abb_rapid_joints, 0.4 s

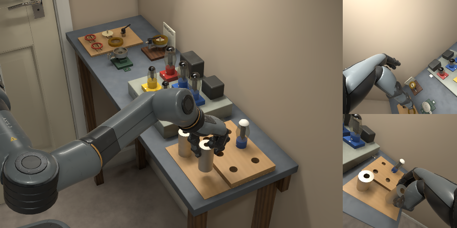R joints 22 84 -30 117 60 -53 39, 574 -339 83, -1 1 -100, 99 10 -1, 30, tips 16 23 123, 26 71 125, 6 70 125, -14 42 56. L joints 94 81 -57 89 -91 87 -149, 576 230 398, 0 0 -100, -100 0 0, 96, tips 17 13 122, 29 -106 123, 6 -107 125, -18 -107 121. Torso joints 659. Camera 171 -1111 898, 29 72 -63, 93 -37 0
T_ROB_R: MoveAbsJ [22.0,84.2,-30.5,117.5,60.0,-53.1,39.5], vmax, fine, tool0;
T_ROB_R: g_MoveTo 30.3;
T_ROB_R: Set_thumb [16.3,23.4,123.4];
T_ROB_R: Set_index [25.7,70.8,124.9];
T_ROB_R: Set_middle [5.6,69.6,124.7];
T_ROB_R: Set_ring [-13.5,42.2,56.3];
T_ROB_L: MoveAbsJ [94.2,81.4,-57.0,88.8,-91.3,86.5,-149.5], vmax, fine, tool0;
T_ROB_L: g_MoveTo 96.0;
T_ROB_L: Set_thumb [16.9,12.6,122.0];
T_ROB_L: Set_index [29.1,-106.0,123.5];
T_ROB_L: Set_middle [5.6,-106.9,124.6];
T_ROB_L: Set_ring [-18.0,-107.0,121.0];
Set_torso [659.4];

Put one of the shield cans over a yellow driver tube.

T_ROB_R: MoveAbsJ [26.1,84.7,-28.8,120.4,63.0,-58.5,40.8], vmax, fine, tool0;
T_ROB_R: g_MoveTo 15.5;
T_ROB_R: Set_thumb [19.7,49.2,115.4];
T_ROB_R: Set_index [24.7,57.1,121.6];
T_ROB_R: Set_middle [5.6,56.5,120.3];
T_ROB_R: Set_ring [-13.3,41.8,57.0];
T_ROB_L: MoveAbsJ [94.1,81.4,-57.0,88.7,-91.3,86.5,-149.5], vmax, fine, tool0;
